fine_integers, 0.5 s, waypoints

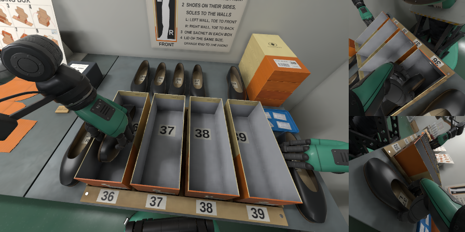R 272 -380 18, 33 -5 -94, 15 99 0, 54, tips 15 8 124, 21 78 126, 4 76 125, -12 76 122, -27 81 110. L 344 148 86, 5 32 -94, 23 92 33, 37, tips 15 -20 124, 22 -72 126, 5 -73 126, -12 -73 122, -28 -69 109. Base. Head -5 41. Camera 175 -6 408, 60 -6 -80, -8 -100 2
27163,-38022,1846,2126,27959,-340,5406,1463,781,12446,2073,7771,12559,398,7601,12538,-1241,7616,12163,-2749,8144,10964,34420,14824,8560,3782,30600,5211,3750,1485,-2013,12430,2242,-7189,12571,460,-7338,12608,-1235,-7259,12220,-2772,-6892,10923,0,0,0,-797,7107

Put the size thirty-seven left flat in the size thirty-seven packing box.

27130,-38082,1866,2126,27960,-338,3458,1775,4706,11643,2049,5800,12142,394,6556,12251,-1246,6779,12078,-2751,7342,10963,36271,10734,15655,4100,30867,3101,6424,1482,-729,12419,2097,-8637,12558,459,-8651,12492,-1237,-8632,12204,-2777,-8819,10938,5,-6,-1,-759,7072
